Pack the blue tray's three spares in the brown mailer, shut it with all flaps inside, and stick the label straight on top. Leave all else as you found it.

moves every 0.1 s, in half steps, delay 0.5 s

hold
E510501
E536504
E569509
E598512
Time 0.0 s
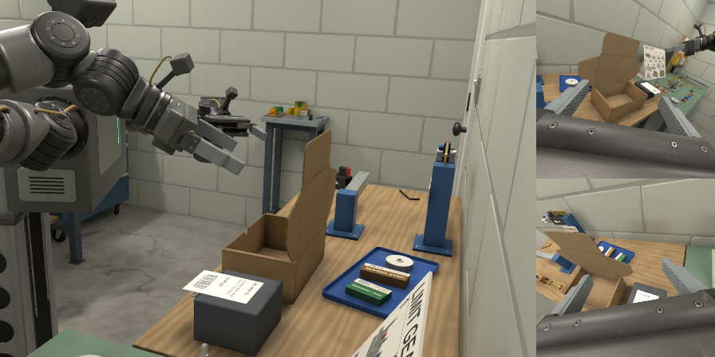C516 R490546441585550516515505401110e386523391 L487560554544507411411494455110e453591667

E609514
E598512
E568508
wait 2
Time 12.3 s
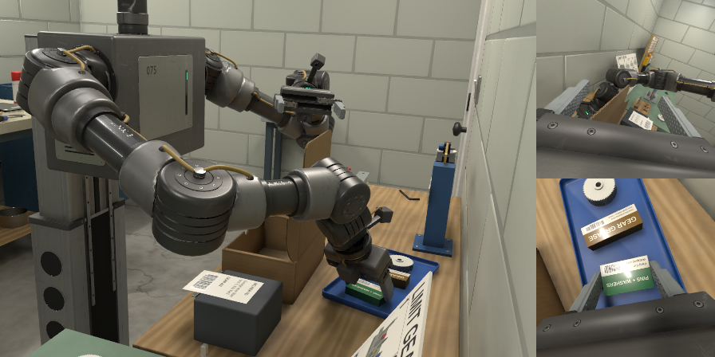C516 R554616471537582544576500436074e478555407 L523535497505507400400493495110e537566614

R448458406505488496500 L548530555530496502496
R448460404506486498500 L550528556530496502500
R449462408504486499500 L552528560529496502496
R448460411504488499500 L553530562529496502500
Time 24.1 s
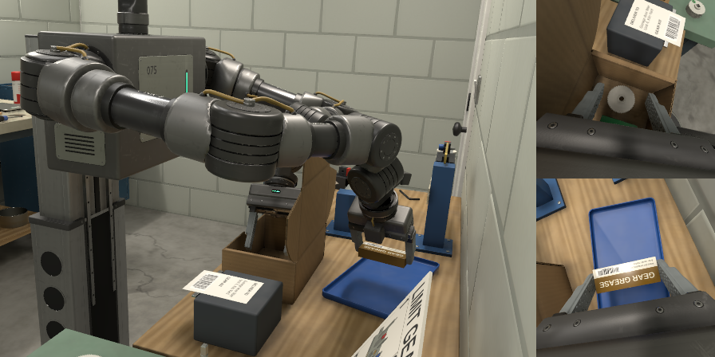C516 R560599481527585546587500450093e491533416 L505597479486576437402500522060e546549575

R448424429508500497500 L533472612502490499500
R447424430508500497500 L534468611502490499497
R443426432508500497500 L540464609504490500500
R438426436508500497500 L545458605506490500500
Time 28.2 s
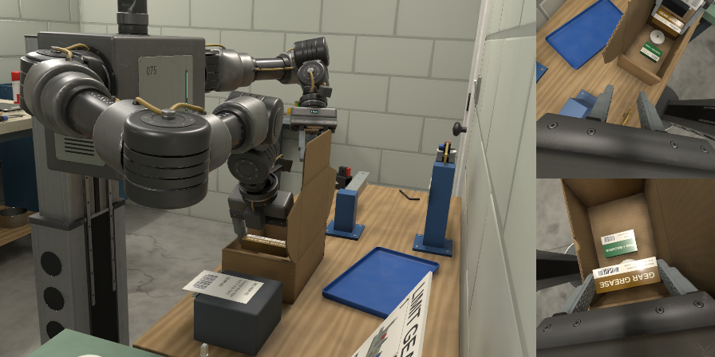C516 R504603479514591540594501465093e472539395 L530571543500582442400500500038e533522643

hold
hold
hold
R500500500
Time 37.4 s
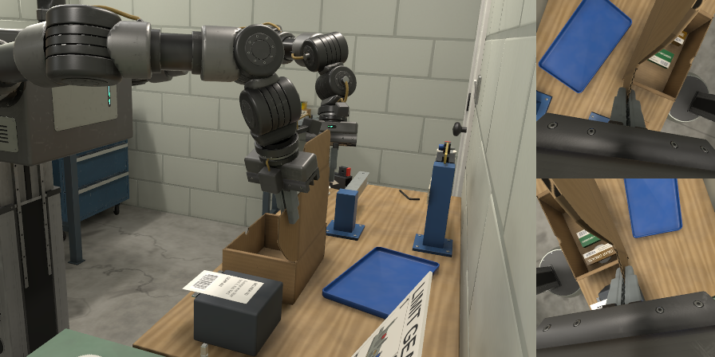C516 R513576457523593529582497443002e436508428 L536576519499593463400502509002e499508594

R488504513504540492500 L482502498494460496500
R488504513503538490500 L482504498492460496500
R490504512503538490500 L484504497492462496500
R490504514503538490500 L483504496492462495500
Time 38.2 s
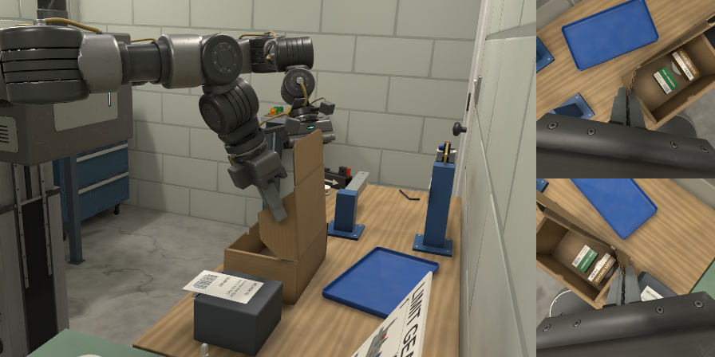C516 R508577461544589511540492409002e428513418 L530577519527589463410508456002e501513605

R493506515504536488500e517484522 L485504495490462495500e494472468
R493506515504536488500e521474527 L485504493490462495500e491468459
R493506515506538487500e523472532 L485506493489462493500e489466453
R495506515506538487500e525468540 L486506492487462494500e487466447
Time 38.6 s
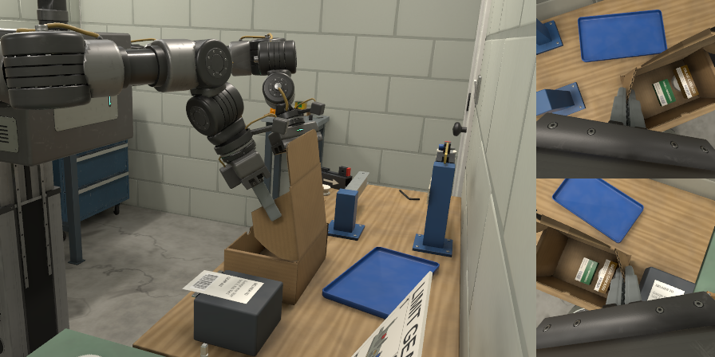C516 R506578463552586500514492401002e429514419 L527578518540585466425509434002e501514602

R495506515506536487500e528468545 L486506492487464494500e484466446
R495506515505534485500e529468549 L488506492487466494500e481468443
R492510514503528480500e527472550 L485510495487472488500e480474441
R487516511497520475500e528478552 L481514501486480480500e480480439
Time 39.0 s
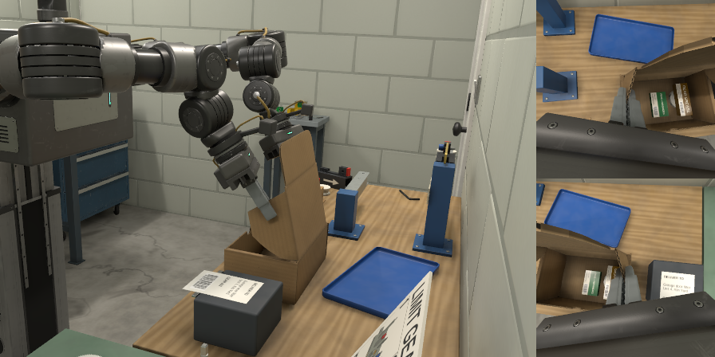C516 R505579466557581488488495401002e433510424 L524579517552581472446506416002e499508594

R482520509491506469500e527486550 L479520506488492473500e477488438
R479522508486496469500e528494553 L479522508490502467500e476492434
R482520504486492473500e527494556 L484520508495508470500e471490434
R488516502489492481500e525492555 L489514506498508477500e471492440
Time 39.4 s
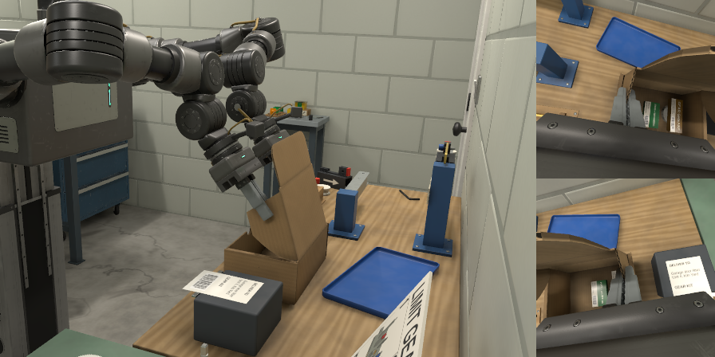C516 R504580468562575477464501407002e439504434 L522580516562575477467499406002e496502583

R494510500492496490500 L495508504e479494461
R496504501 L498504501500502496500e492498484
L500500500e499500498
hold
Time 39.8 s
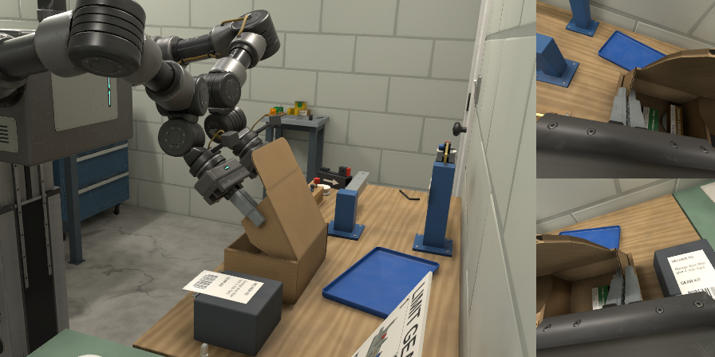C516 R501584470575559472464502407002e444502443 L518584517576559473468498405002e491500571

hold
R500500500500500500516
hold
hold
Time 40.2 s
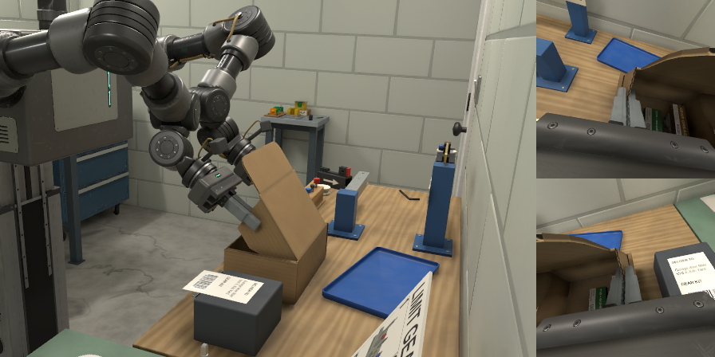C516 R500585470578555471465500406002e446501448 L517585518579554471465500406002e489500566

hold
hold
hold
hold
hold
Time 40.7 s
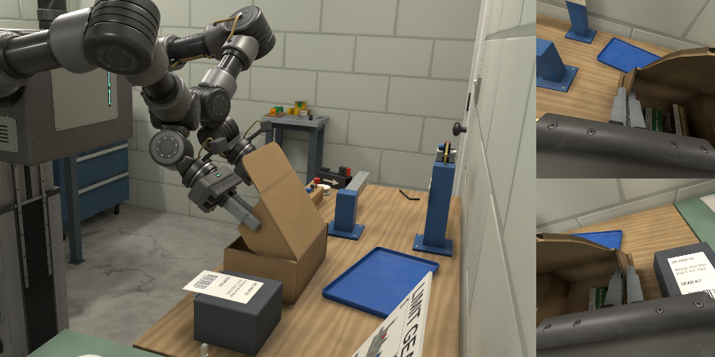C516 R500585470578555471465500406018e446501448 L517585518578555471465500406002e489500567

R485490506504496499500
R461472515509490497500e485458495
R447458518518492497500e475436490
R452456514527502503500e466436476
R464460507534512506503e457448460
R472462504538516509500
R475466503538518509505
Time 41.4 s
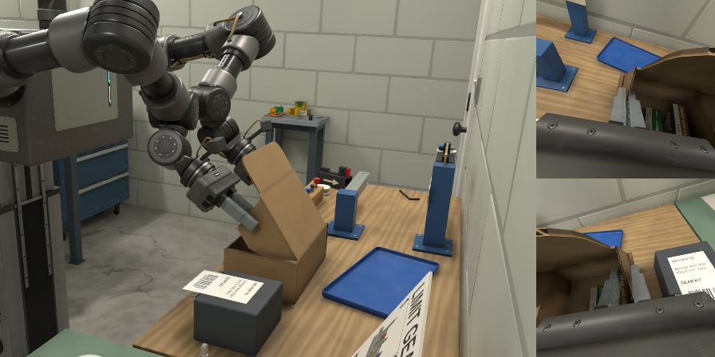C516 R497583471580555475468503405018e445499447 L517585518578555471465500406002e489499567

R476466505538518509500
R474464505538518509500
R474462503536518510500
R476466505536518510503
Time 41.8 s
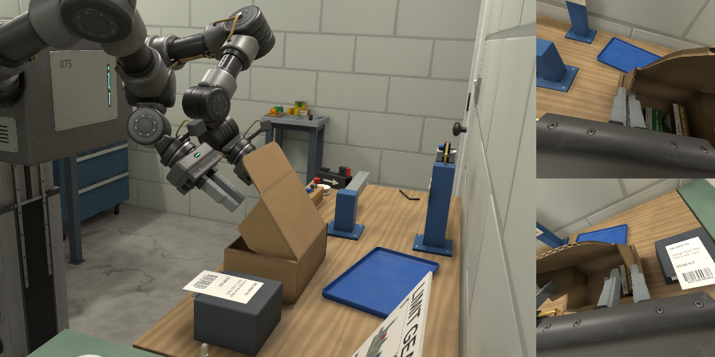C516 R489575473577562483463522410020e437487441 L517585518578555471465500406002e489500567

R481466507538518509500
R485470512538518509500
R492472514537518508500
R499476520537516508500
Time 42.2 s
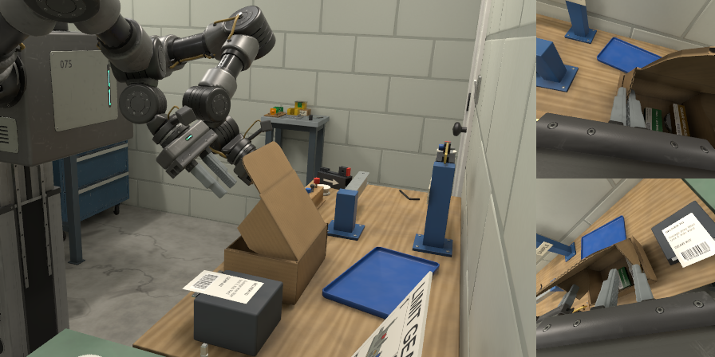C516 R484568474571570491450540423023e427482432 L517585518578555471465500406002e489500567

R507478525539516507500
R513482529539516507503e486510480
R521486533539516507500e494514485
R523488534539514507504e497518486
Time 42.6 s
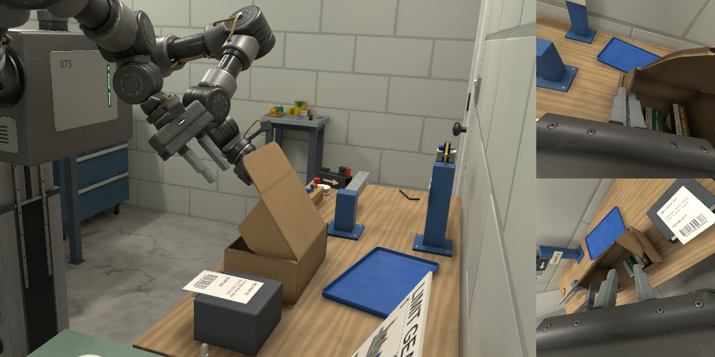C516 R480562476566575500439554442026e419479424 L517585518578555471465500406002e489500567

R524488536539514507500
R523486534538514505500
R524486536538516505500
R523486534538516505500
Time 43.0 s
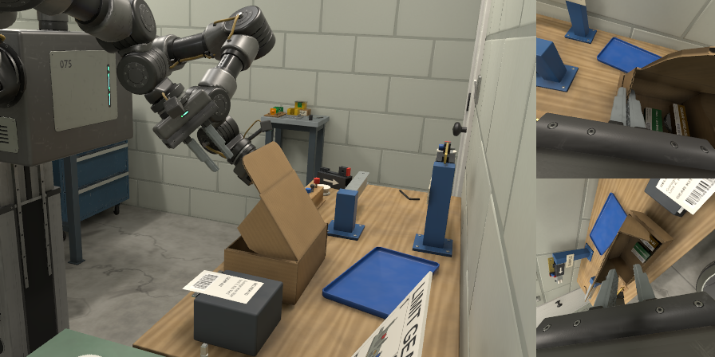C516 R483558481563576513431563465029e416481420 L517585518578555471465500406002e489499567

R523486534539516507500
R523484534541514506503
R526484535540514504500
R528494530536514504497
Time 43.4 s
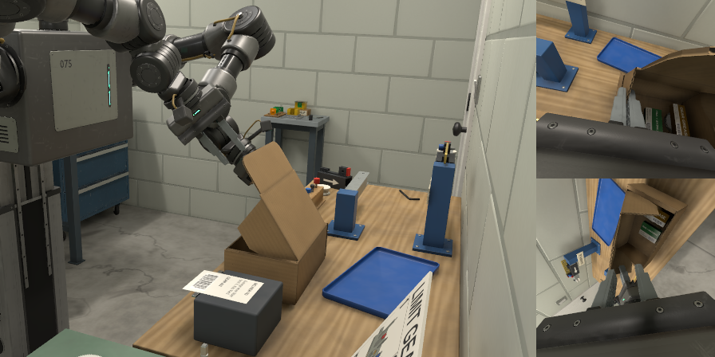C516 R487555488562574527426566489030e416486418 L517585518578555471465500406002e489499567

R536512521529512504500
R538530509520508503489
R535540498e517540500
R523534494e511526500
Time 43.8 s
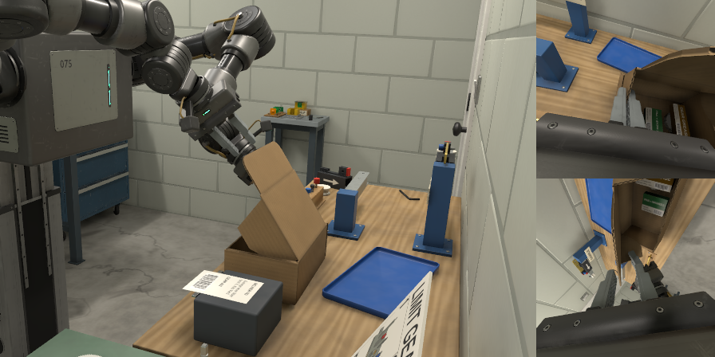C516 R492552495562568539423562514033e418492416 L517585518578555471465500406002e489499567

R511518496e504512499
Re499502498
hold
R500500500500500500478
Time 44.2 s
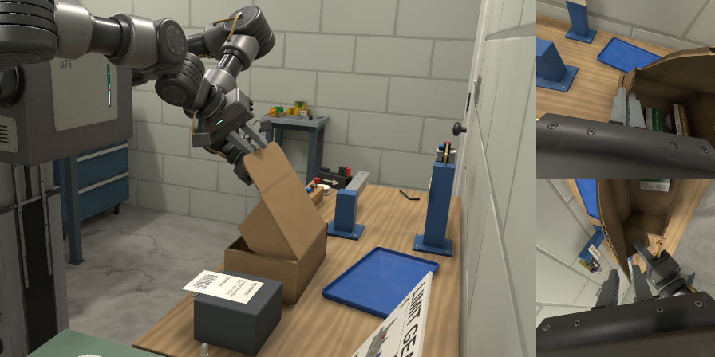C516 R499557497563563545423557528022e421500415 L517585518578555471465500406002e489499567

R500502500
hold
hold
hold
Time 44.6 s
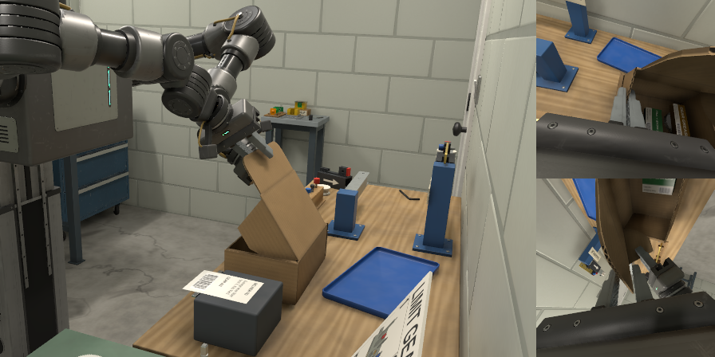C516 R501559497563563545423557528022e422502415 L517585518578555471465500406002e489499567

hold
hold
hold
L500500500500500500516
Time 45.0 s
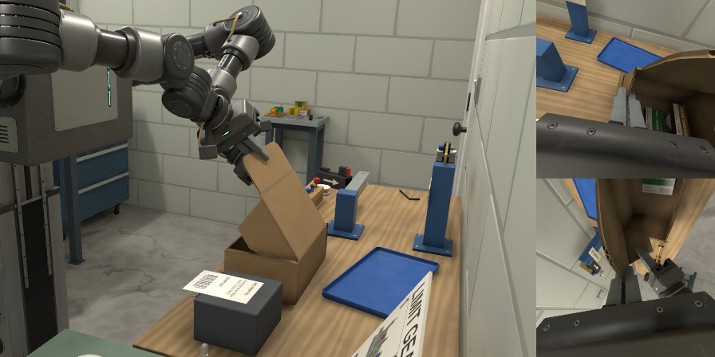C516 R501559497563563545423557528002e422502415 L517585518579555471465500406002e489500567

hold
hold
hold
hold
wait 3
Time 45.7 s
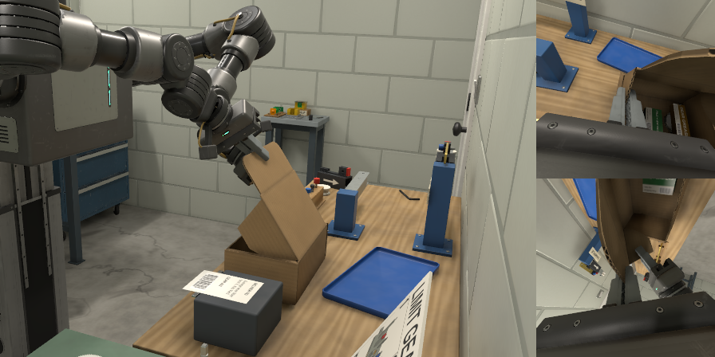C516 R501559497564563545423558528002e422502415 L517585518579555471465500406018e489500567

L487490505496504501500e494480500
L465474515493510503500e488452507
L464462530492516512509e507440564
L486462542493520522500
L514464550494520530519
L530466553495520534500
L532466546496520536510
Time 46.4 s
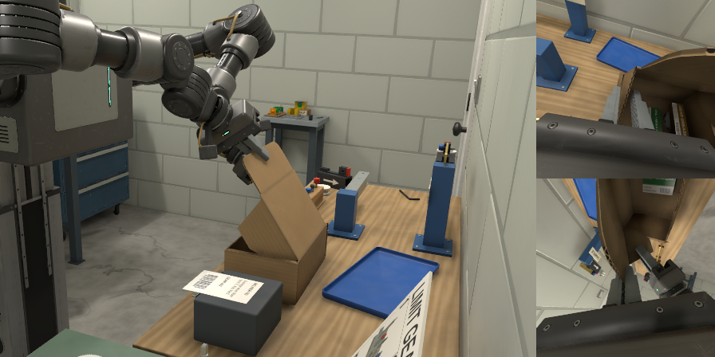C516 R501559497563563545423558528002e422502415 L515583519577555468463498407018e488496567

L530470534495522534500
L527474520494522534508
L525482510494522534500
L525488497494522534509
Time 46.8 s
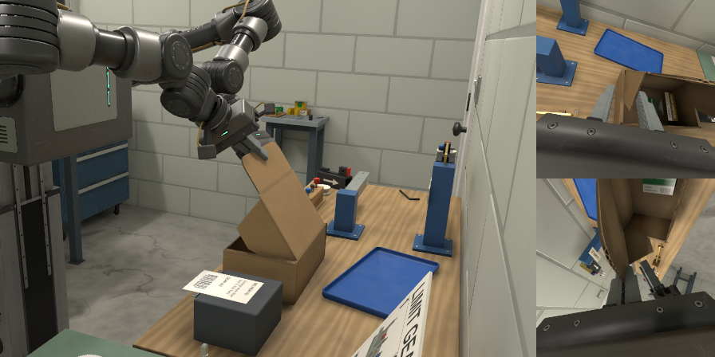C516 R501559497563563545423558528002e422502415 L515576528562566457453487413037e495490601

L523494487495522532500
L521498475493522533508
L520502467493522533500
L520504463493522533508
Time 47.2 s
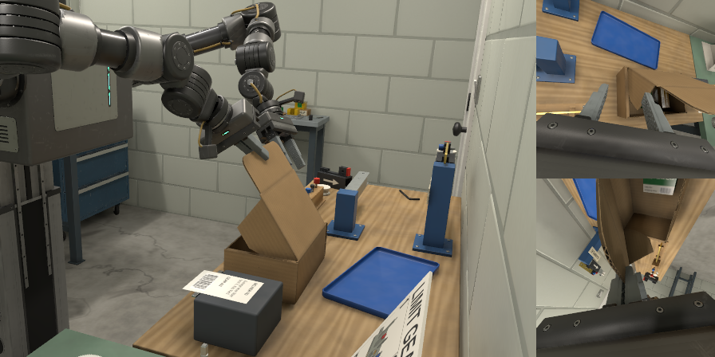C516 R501559497563563545423558528002e422502415 L520571533539576447446472421054e494494626

L518504461493522533500
L517504460493522533508
L518506457492522531500
L516514445494520530506
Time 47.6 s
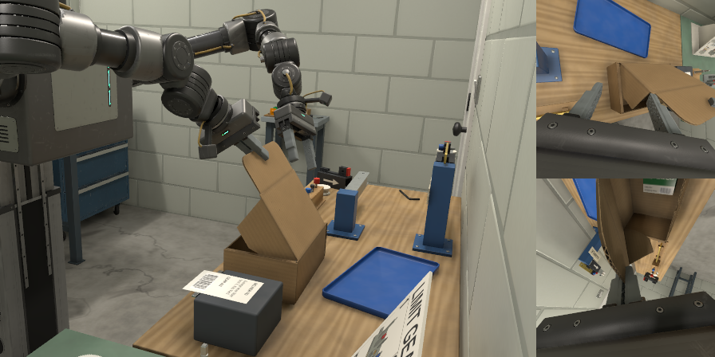C516 R501559497563563545423558528002e422502415 L524571529513579440443457431071e495498627

L513524427493518528500
L507536410496514523500
L504544401497510514500
L498550398
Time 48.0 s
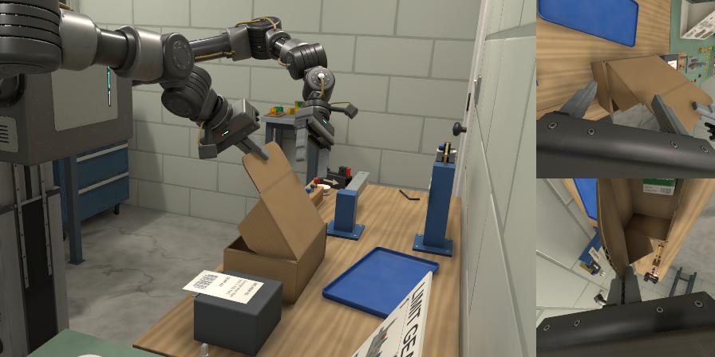C516 R501559497563563545423558528002e422502415 L528571521486576436444441442087e499504616

L497552399
L492552409
L483550421
L480546441
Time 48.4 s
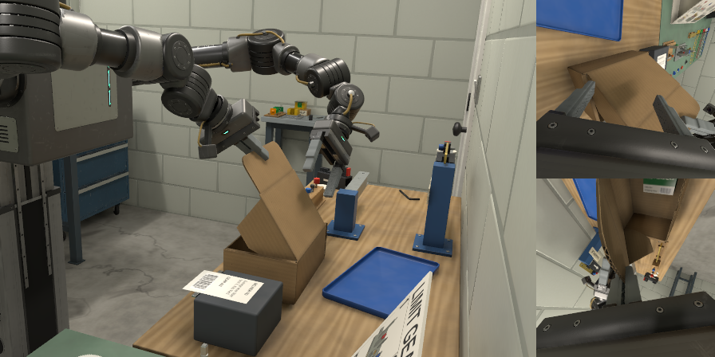C516 R501559497563563545423558528002e422502415 L530578505468570436449430450093e500513592

L476540458
L482530475
hold
L499504498
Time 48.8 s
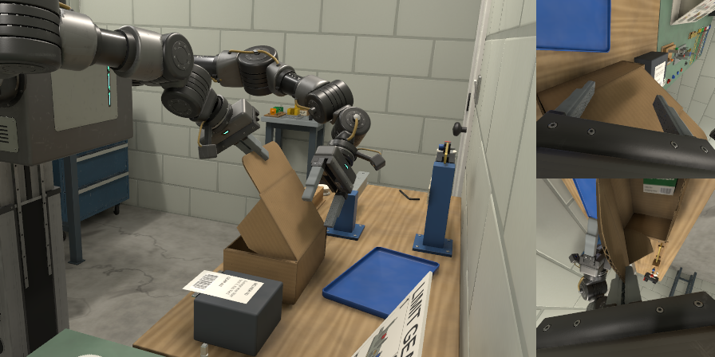C516 R501559497563563545423558528002e422502415 L528588487467570436449430450093e494524571

hold
hold
R496506501497500491500 L500500500501500502500
R493508503492500479500 L500500500501498502500
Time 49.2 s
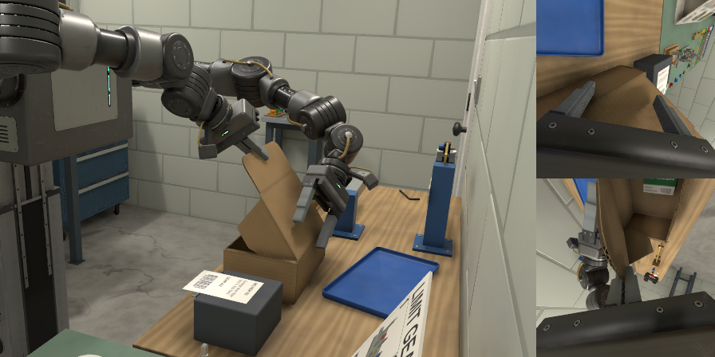C516 R501559497563563545423558528002e422502415 L524594481467570436449430450093e492529566

R489514504488500468500 L498500501501498502500
R489516504487500464500 L498498501501498502500
R489516506487498460500
R491516505487498458500
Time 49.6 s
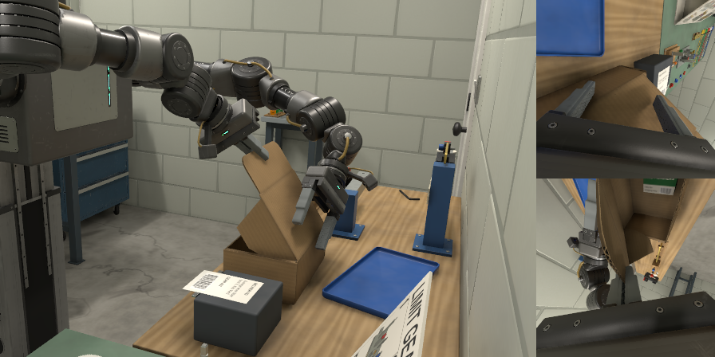C516 R501559497565562545424559528002e422502415 L524594481467570436449430450093e492529566

R493518505487498458500
R494518507487498458500e481620484
R494518507487500460500
R495518504487500460500
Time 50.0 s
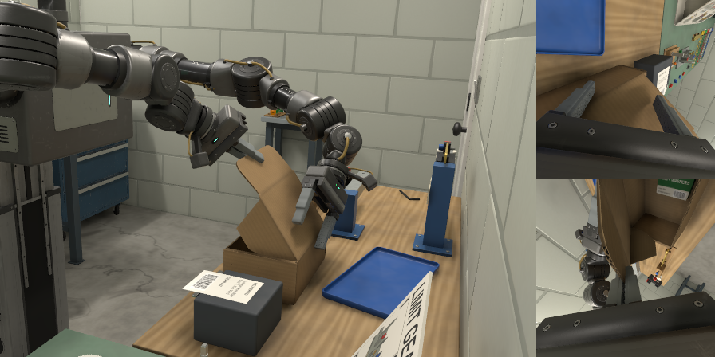C516 R498562498577549540440577522002e421511412 L524594481467570436450430449093e492528567

R497520503487500460500
R498520501487500458500
R499520498485500459500
R499520498485500459500
